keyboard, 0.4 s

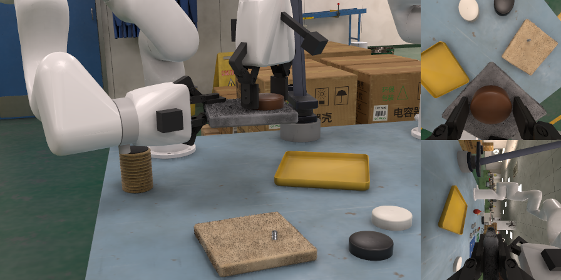R -8 189 898, 87 0 50, 0 -100 0, 18. L 83 155 838, 0 100 0, -68 0 -73, 70. Camera 354, -1 27 96, 100 4 0

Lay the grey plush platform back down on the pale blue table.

R> x18 L> s1 e47
